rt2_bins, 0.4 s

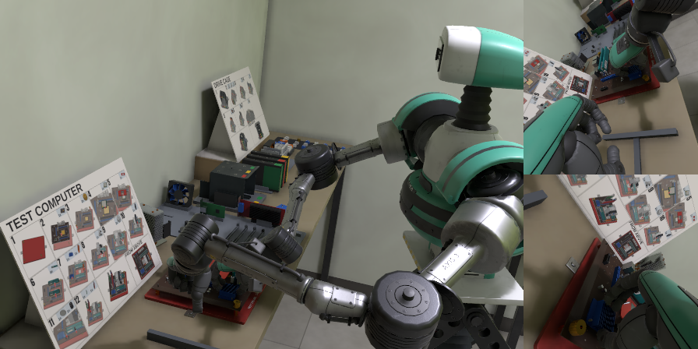R 471 -24 870, 1 -37 -93, 95 -30 13, 31, tips 13 24 124, 24 70 125, 6 70 123, -9 42 56, -20 38 54. L 525 194 968, 0 0 -100, -18 98 0, 8, tips 18 -30 107, 18 -64 108, 7 -44 74, -10 -41 66, -22 -39 60. Base. Camera 435 1057 1565, -1 -94 -35, -99 -3 10

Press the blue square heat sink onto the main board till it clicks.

0 128 128 123 127 128 128 214 128 128 128 128 128 128 128 131 129 128 128 128 127 128 128 128 128 128 128 128 128 234 128 128 128 128 128 128 128 128 128 128 128 128 128 128 128 128 128 128
